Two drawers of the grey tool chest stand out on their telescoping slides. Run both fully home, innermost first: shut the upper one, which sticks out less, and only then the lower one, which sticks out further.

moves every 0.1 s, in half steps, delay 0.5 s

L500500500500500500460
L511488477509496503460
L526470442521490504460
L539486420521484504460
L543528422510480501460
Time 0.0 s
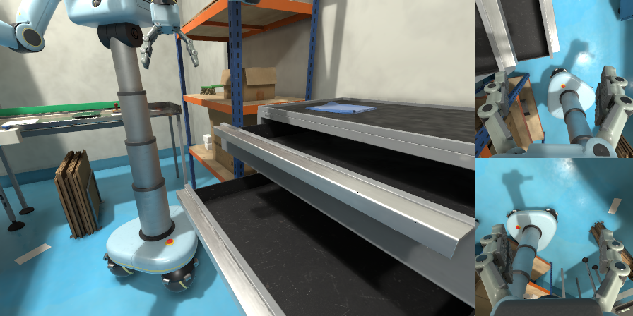C520 R283488398501600500404501528104e303457470 L453486402507596474404499472104e509423470

L546566436497478494460
L545582451489478486460
L543590458487482482460
L543592461490484479472
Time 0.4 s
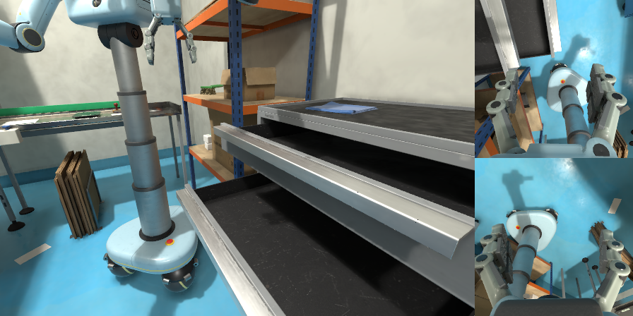C520 R283488398501600500404501528104e303457470 L457483394506598483405500468078e507425465

L546594464498486479500
L548594468505490477500
L549596475512494476500
L552594487515496476500
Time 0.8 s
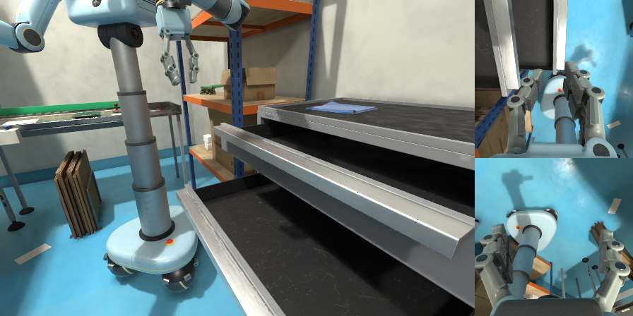C520 R283488397501600500404501528104e303457470 L466497380512598484412503453021e494443463

L557590496517498477500
L562584505517500480500
L562558516511502486500
L557524525504502493500
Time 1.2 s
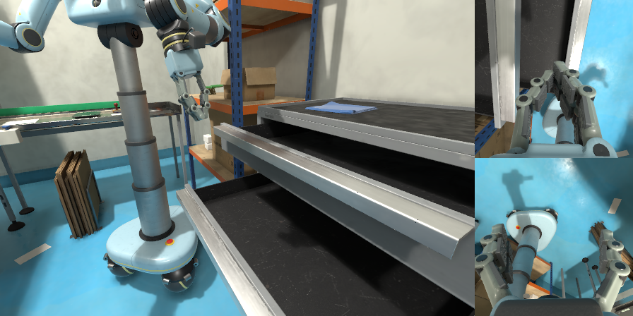C520 R283488397501600500404501528104e303457470 L475517372527595487418516446000e477456460

R500498503 L556502532
L557498533
L571498542
L583496547
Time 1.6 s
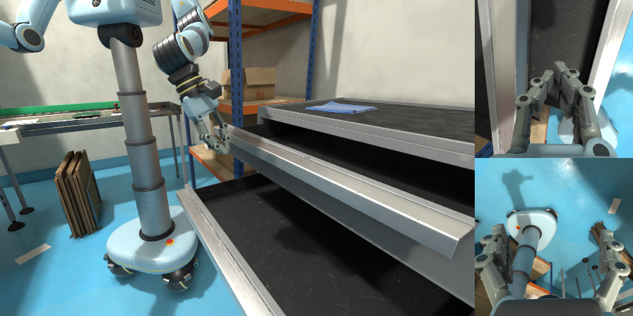C520 R283488397501600500404501528104e303457470 L487536371541591500422535448000e464458448

R501498501 L590496551
R500498503 L593496554
L586496550499500499500
L577496544
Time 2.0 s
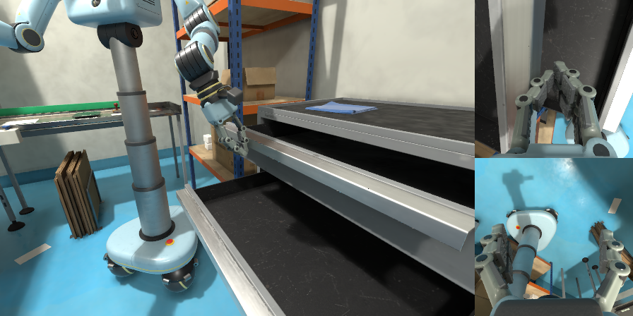C520 R282488397501600500404501528104e303457470 L496538375542591500422536449000e469457451

L560496533500500497500
L546496525
L531498519
R500500500 L526498517499500499500
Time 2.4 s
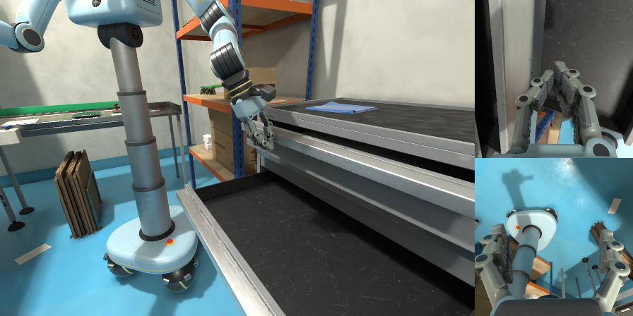C520 R283488397501600500404501528104e303457470 L516538386542591500422536448000e481452458

L529498517
hold
L529498517
hold
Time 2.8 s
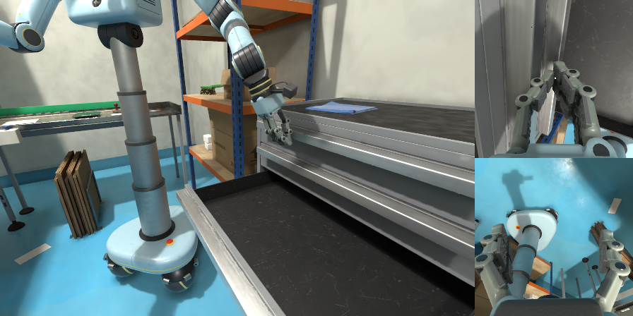C520 R283488398501600500404501528104e303457470 L527538392542591499422536448000e488448462

hold
L513500510
L486500495
L447504479503500500500
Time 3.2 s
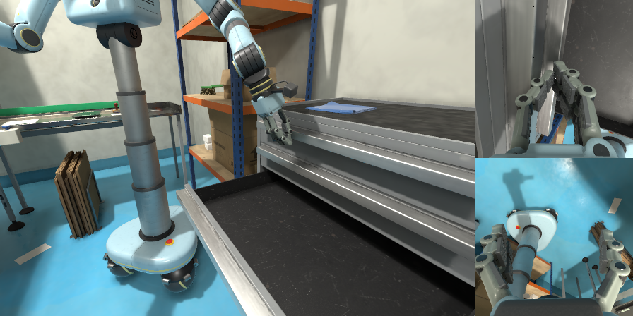C520 R282488397501600501404501528104e302457470 L527538392542591498422535448000e489447463

L408506460
L389508448501502501500
R493502499 L386510448
L391512455501500501500
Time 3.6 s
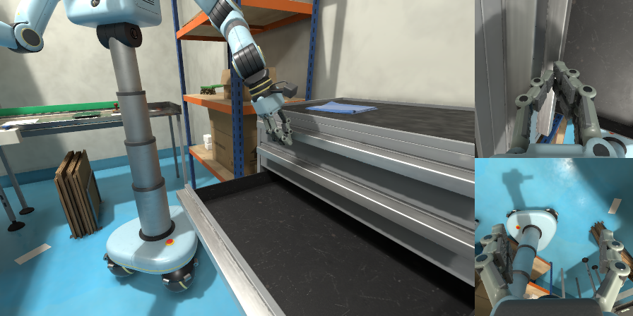C520 R283488397501600501404501528104e303457470 L527538392543590499423536448000e489447463

R504498501 L396512460
R503498503 L398512462501498501500
R503500500 L396512463
R501500499 L395512462
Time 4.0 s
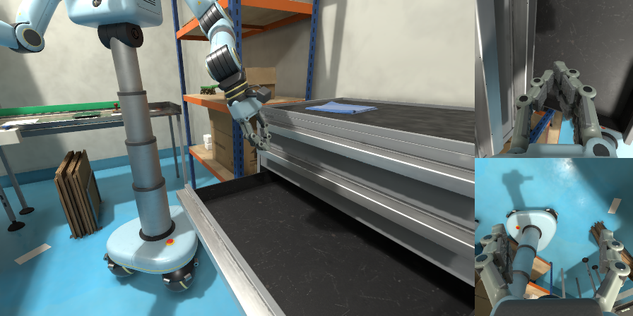C520 R282488398501600500404501528104e303457470 L508539384542591500422536449000e480453459

L396512460
L395512459
L395512459
L406510464
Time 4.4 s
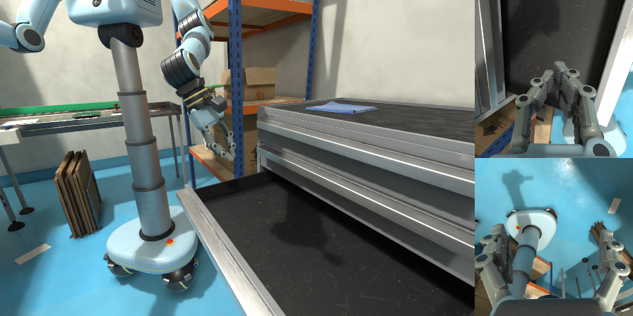C520 R283488398501600500404501528104e303457470 L485541375542591501422536449000e464459450

L423508470
L449506481
hold
L497500500
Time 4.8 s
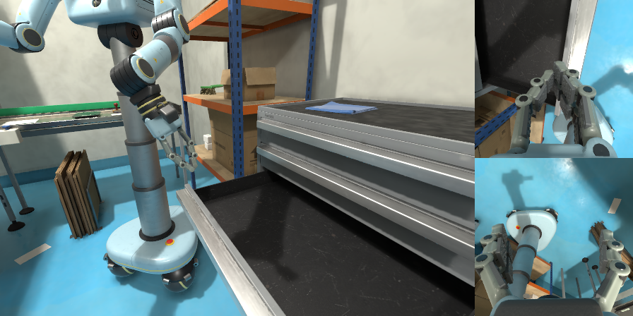C520 R283488397501600500404501528104e303457470 L465543367542591501422537449000e446460440

hold
hold
R499502501 L500502500
R499512501e500514500 L500512500e501516504
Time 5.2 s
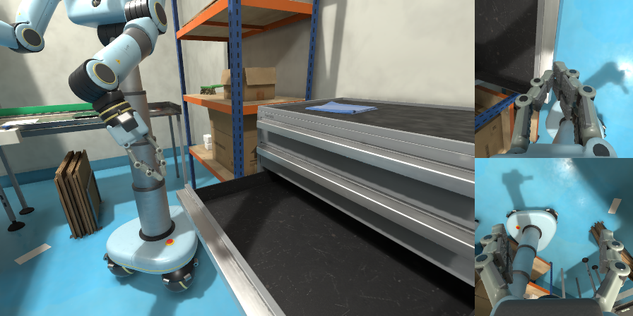C520 R283488397501600500404501528104e303457470 L448545361542591502422537449000e433453429

R500526500e500528500 L501526501e503532506
R501538501e500540500 L503540503500500500500e503544506
R500544500e500544500 L500546497e499540496
R500554500e500546503 L500554500e494534486
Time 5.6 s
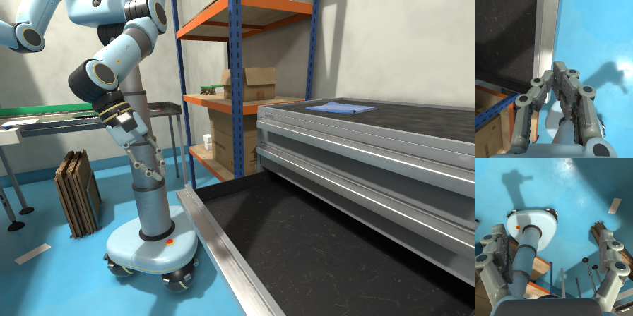C520 R283488397501600500404501528104e303457470 L448545361542591501422537449000e432453429

R500550500e500544503 L500548500e496536490
R500542503e501542501 L500542500e500542500
R500538503e500542500 L500540500e500544503
R501540501e500542500 L500540500e500544503
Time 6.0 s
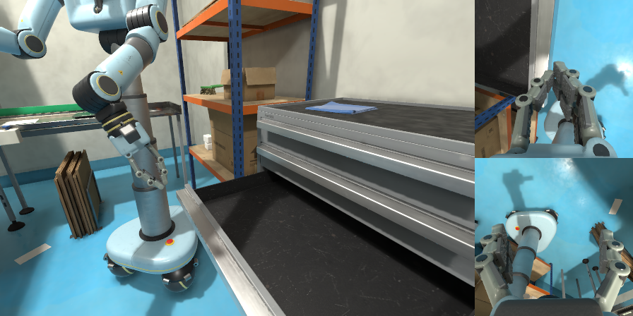C520 R283495398501600500404501528104e303462470 L448552361542591501422537449000e432459429

R500544500e500542500 L500544500e499542499
R500544500e500542500 L500544500e500542500
R500542500e500542500 L500540500e501546504
R500540500e500542500 L500540500e501546504
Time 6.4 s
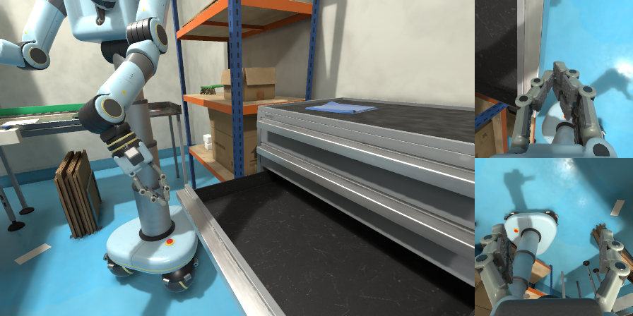C520 R283505398501600500404501528104e303472470 L448562361542591501422537449000e432467428

R500542500e500544500 L501542501e500544503
R500540500e500544500 L500542500e500546503
R499540501e500544500 L500540500e502550507
R499534501e499542499 L499532501e506556514
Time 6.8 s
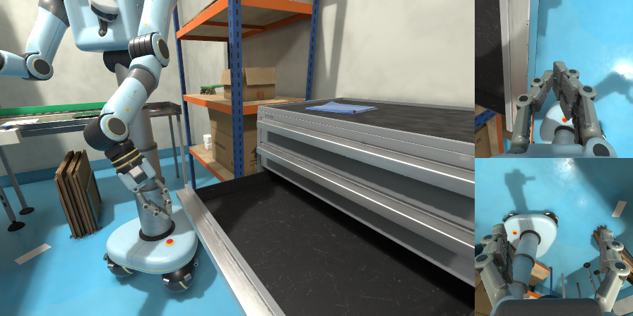C520 R283515397501600500404501528104e303481470 L448572361542591501422537449000e432476427

R501522501e500532497 L501522501e506548517
R501508501
hold
hold
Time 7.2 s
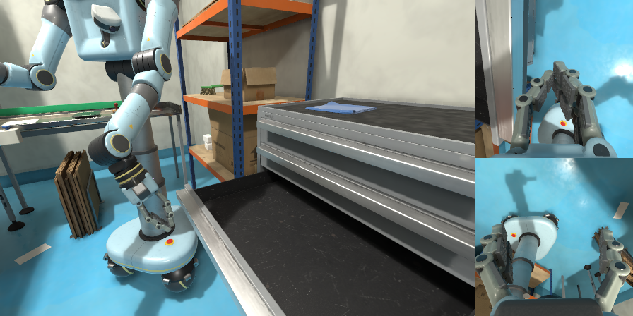C520 R283524397501600500404501528104e303491470 L448581361542591501422537449000e432486428

L499502501
hold
R500500500 L501500501
L521498512
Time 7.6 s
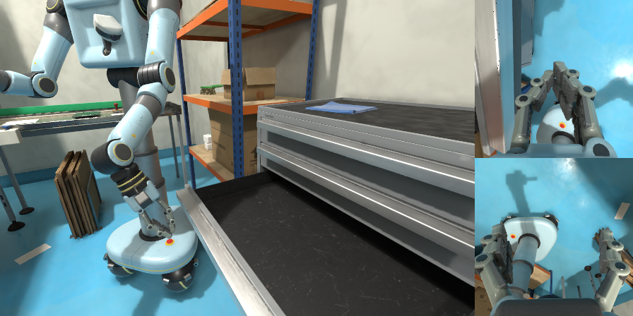C520 R283528397501600500404501528104e303498470 L448585361542591501422536449000e433495431

L543498525
L556500532
L556498532
L564498537503500500500
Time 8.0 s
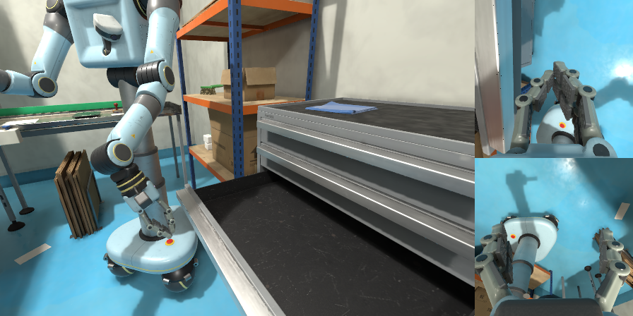C520 R283528397501600500404501528104e303497470 L448585361542591501422537449000e433494430

L584498548
L595498554
L598498554
L598496554
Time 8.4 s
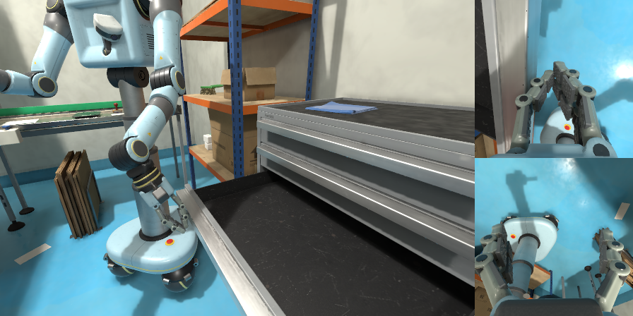C520 R283528397501600500404501528104e303497470 L457585365541591501422536449000e439499437

L597496552
L597496552
L598496554
L598496554
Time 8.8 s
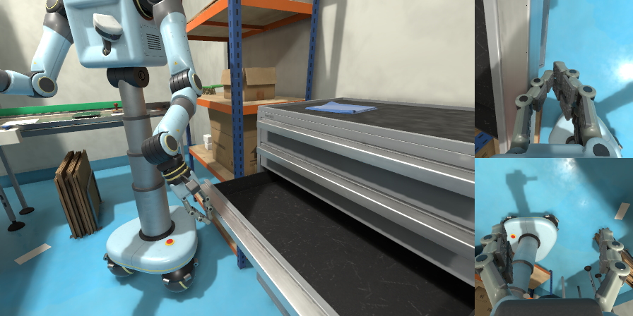C520 R283528397501600500404501528104e303497470 L474585375541591502422536449000e452502447

L597496552
L591496550
L583496544500502497500
L566496536
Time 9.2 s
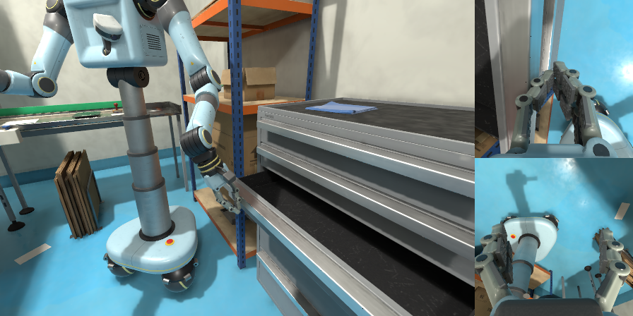C520 R283528397501600500404501528104e303497470 L493585386541591502422536449000e467500457

L547496526499500499500
L534498519
L527500515
L517500508
